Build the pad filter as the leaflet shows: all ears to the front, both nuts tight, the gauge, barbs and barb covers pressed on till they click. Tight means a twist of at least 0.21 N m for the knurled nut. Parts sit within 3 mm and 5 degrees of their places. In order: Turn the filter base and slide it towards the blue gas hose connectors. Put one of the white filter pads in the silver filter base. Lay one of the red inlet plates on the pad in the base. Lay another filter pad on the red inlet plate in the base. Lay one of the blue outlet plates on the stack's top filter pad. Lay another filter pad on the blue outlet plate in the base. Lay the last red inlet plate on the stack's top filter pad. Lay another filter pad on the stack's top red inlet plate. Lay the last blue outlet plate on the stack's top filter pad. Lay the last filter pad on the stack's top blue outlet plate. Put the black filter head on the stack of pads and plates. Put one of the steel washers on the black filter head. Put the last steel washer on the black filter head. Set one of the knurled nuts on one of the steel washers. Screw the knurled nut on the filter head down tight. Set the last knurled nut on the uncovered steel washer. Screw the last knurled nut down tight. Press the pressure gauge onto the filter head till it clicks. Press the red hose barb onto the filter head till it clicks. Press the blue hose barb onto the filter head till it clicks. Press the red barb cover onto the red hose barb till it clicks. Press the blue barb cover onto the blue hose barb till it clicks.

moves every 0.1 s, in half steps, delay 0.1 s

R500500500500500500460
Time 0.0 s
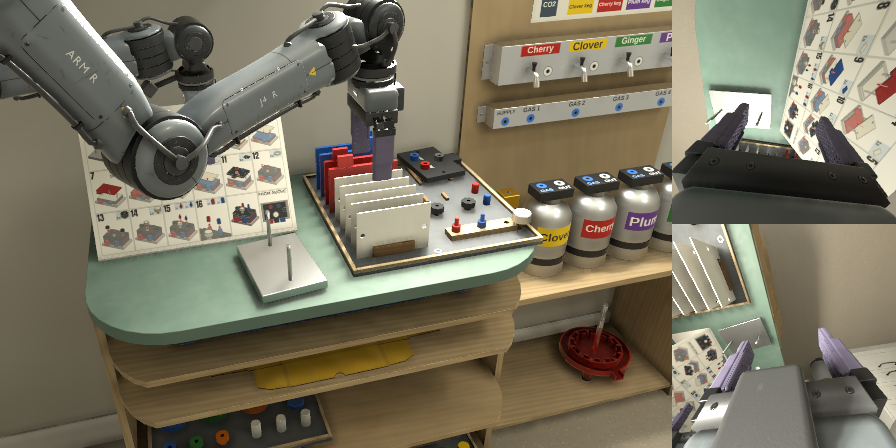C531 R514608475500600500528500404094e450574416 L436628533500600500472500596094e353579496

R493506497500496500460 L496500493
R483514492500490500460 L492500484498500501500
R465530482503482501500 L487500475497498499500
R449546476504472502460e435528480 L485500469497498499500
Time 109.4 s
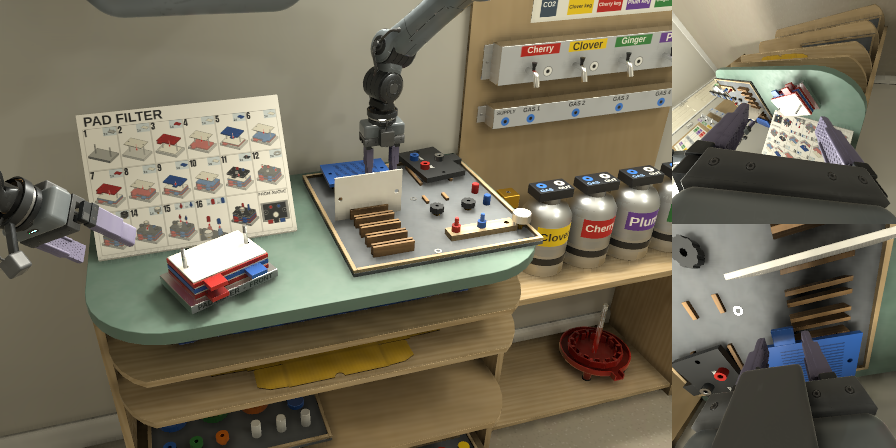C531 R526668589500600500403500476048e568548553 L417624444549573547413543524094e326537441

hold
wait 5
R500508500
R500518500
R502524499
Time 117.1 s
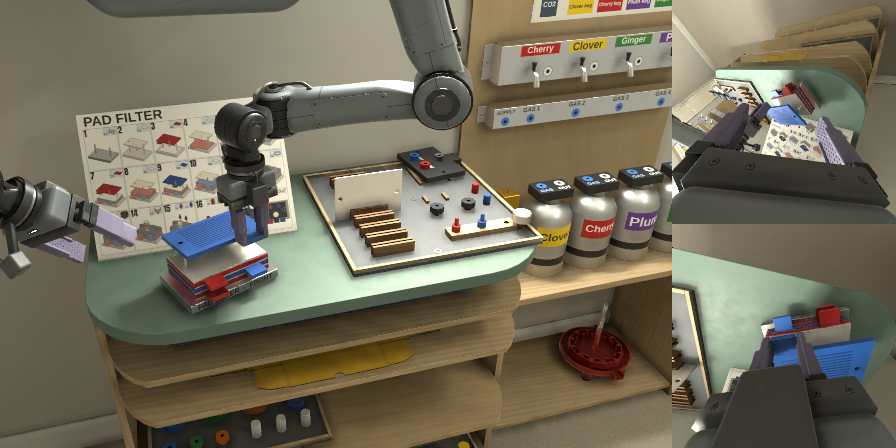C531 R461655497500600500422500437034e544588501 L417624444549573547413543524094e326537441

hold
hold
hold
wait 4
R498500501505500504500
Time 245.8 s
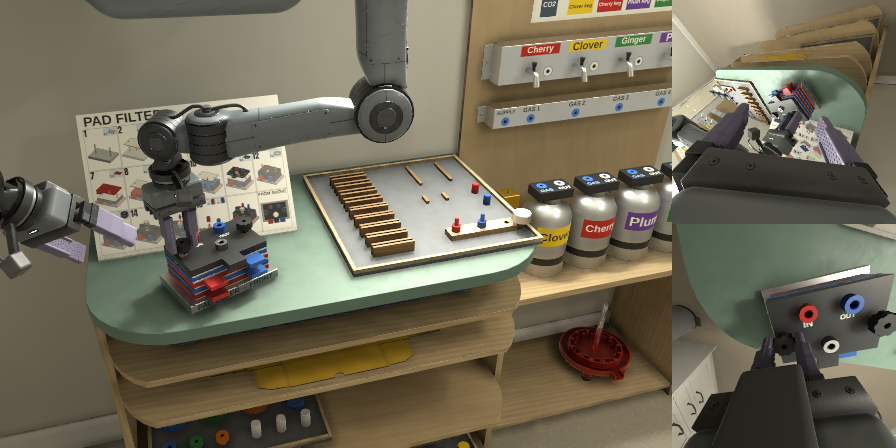C531 R430657493500600500585500553031e519593501 L417624444549573547413543524094e326537441

R499504503500600500500
R499504503500602500500
R499504503500602500500
R501504502500602500500
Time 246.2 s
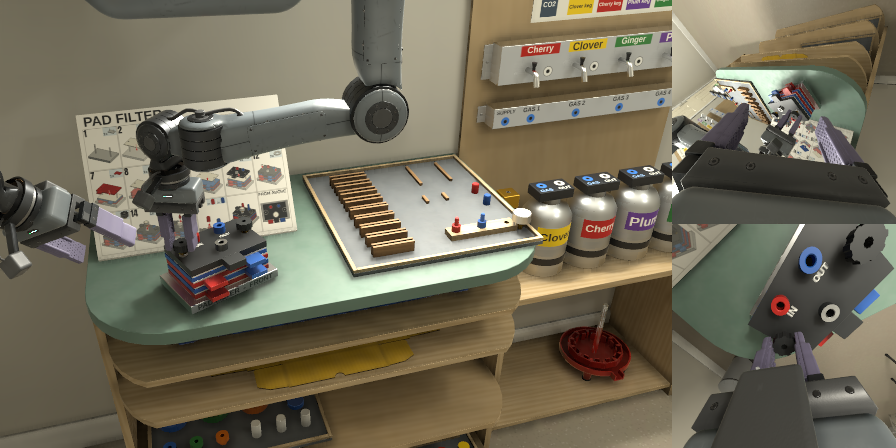C531 R430657493500600500598500480031e517594501 L417624444549573547413543524094e326537441

R502504503500602500500
R502504503500600500500
R502504503500600500500
R501504502500596500500
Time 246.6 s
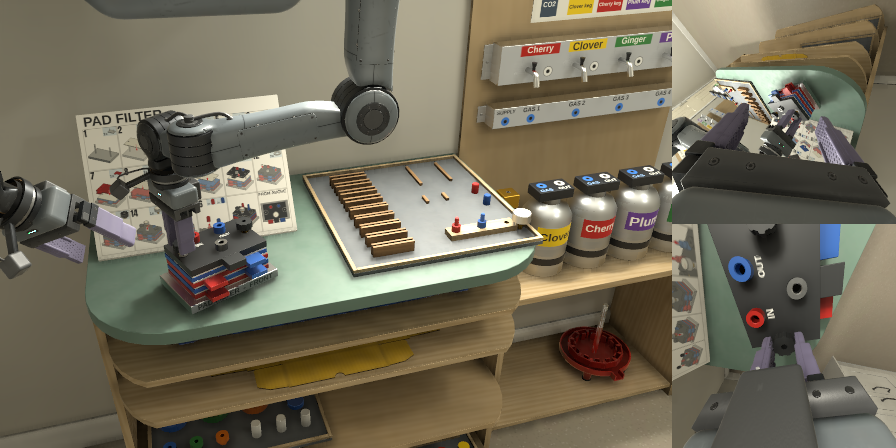C531 R430657493500600500558500418031e513594499 L417624444549573547413543524094e325537441

R501504502500586500500
R501504502500570500500e496498486
R501504502500552500500
R501504502500528500500e506500494
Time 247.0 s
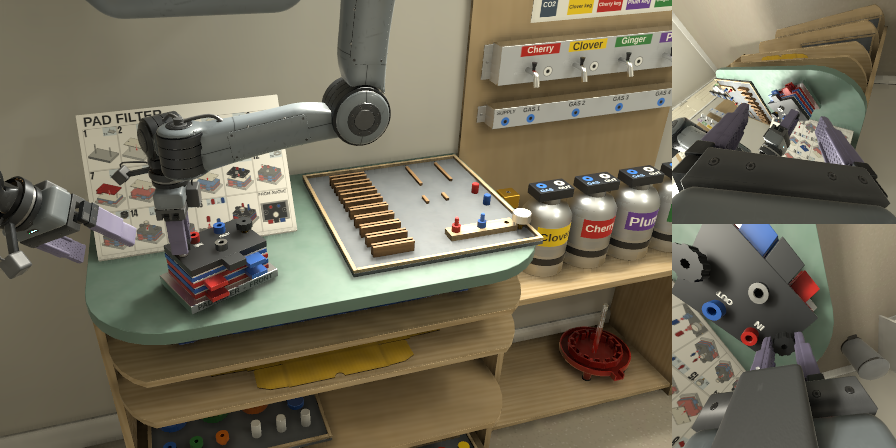C531 R430657493500600500503500400031e509593497 L417624444549573547413543524094e326537441

R503504501500510500500
hold
hold
R500500500
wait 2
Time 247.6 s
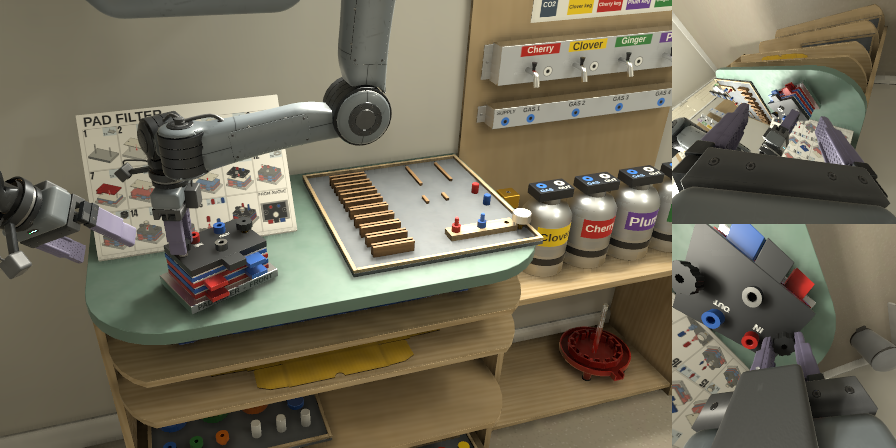C531 R430657493500600500495500400031e509593497 L417625444549573547413543524094e326537441

hold
R500500500500500500511
hold
hold
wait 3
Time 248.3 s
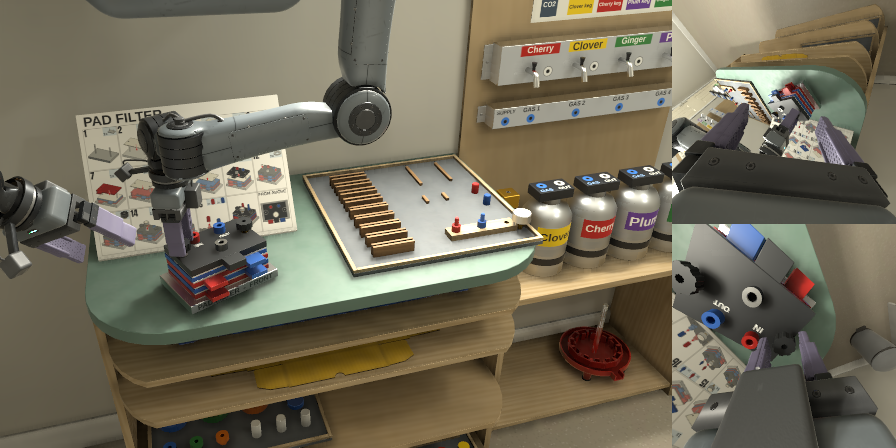C531 R430657493500600500495500400042e509593497 L417624444549573547413543524094e326537441

R500500500500498500500
R501502502500484500500
R501504502500464500500
R501504502500440500500
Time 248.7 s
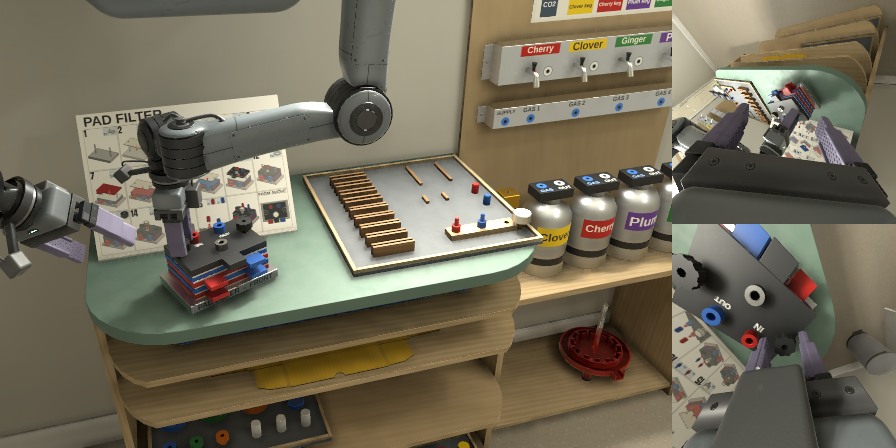C531 R430657493500600500504500400042e510593497 L417624444549573547413543524094e326537441

R500502500500420500500
R501500502500406500500
R500500500500398500500
R502500499500394500500
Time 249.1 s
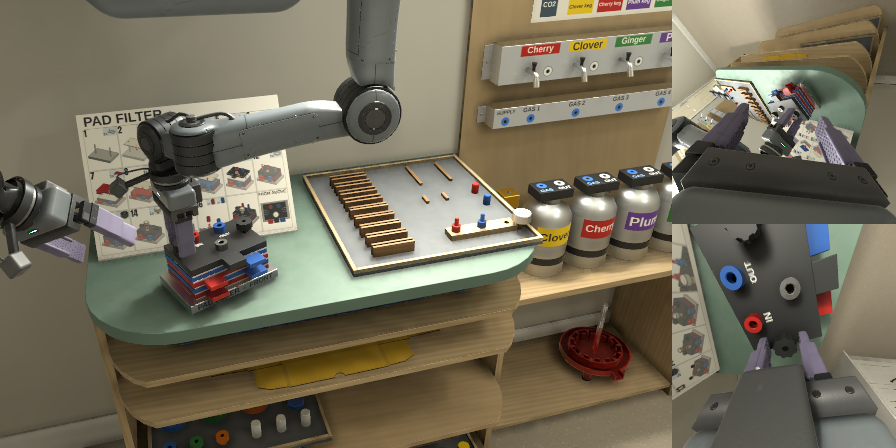C531 R430657494500600501563500422042e513593499 L417624444549573547413543524094e326537441

R502500499498394501500
R500500500498396501500
R499500498500396500500
R500500500500394500500
